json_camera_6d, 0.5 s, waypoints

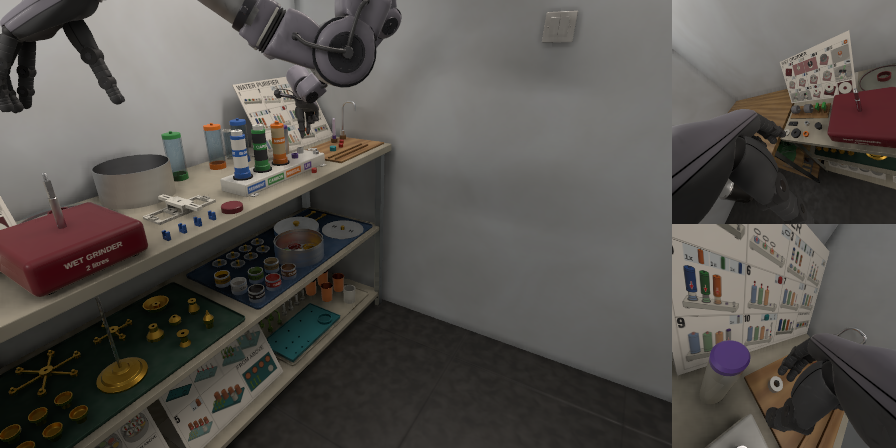R -119 -342 1524, 2 91 42, 11 -42 90, 46, tips 15 16 124, 23 77 125, 5 78 126, -11 40 66, -27 38 59. L -353 -166 541, 3 90 43, 98 -10 15, 96, tips 15 12 123, 26 -105 124, 5 -106 125, -16 -106 122, -40 -102 103. Base. Camera 1252, -3 -91 -42
{"right": {"position": [-0.119, -0.342, 1.524], "rotation": [-0.994, -0.029, 0.106, 0.109, -0.422, 0.900], "gripper": 0.046, "thumb": [0.015, 0.016, 0.124], "index": [0.023, 0.077, 0.125], "middle": [0.005, 0.078, 0.126], "ring": [-0.011, 0.040, 0.066], "little": [-0.027, 0.038, 0.059]}, "left": {"position": [-0.353, -0.166, 0.541], "rotation": [-0.176, -0.414, 0.893, 0.984, -0.103, 0.146], "gripper": 0.096, "thumb": [0.015, 0.012, 0.123], "index": [0.026, -0.105, 0.124], "middle": [0.005, -0.106, 0.125], "ring": [-0.016, -0.106, 0.122], "little": [-0.040, -0.102, 0.103]}, "base": [0.000, 0.000, 0.000]}

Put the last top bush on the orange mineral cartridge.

{"right": {"position": [-0.096, -0.326, 1.587], "rotation": [-0.996, -0.003, 0.090, 0.083, -0.426, 0.901], "gripper": 0.046, "thumb": [0.015, 0.017, 0.124], "index": [0.023, 0.076, 0.125], "middle": [0.005, 0.078, 0.126], "ring": [-0.011, 0.040, 0.065], "little": [-0.027, 0.038, 0.059]}, "left": {"position": [-0.353, -0.166, 0.541], "rotation": [-0.176, -0.413, 0.894, 0.984, -0.103, 0.146], "gripper": 0.096, "thumb": [0.015, 0.012, 0.123], "index": [0.026, -0.105, 0.124], "middle": [0.005, -0.106, 0.125], "ring": [-0.016, -0.106, 0.122], "little": [-0.040, -0.102, 0.103]}, "base": [0.000, 0.000, 0.000]}
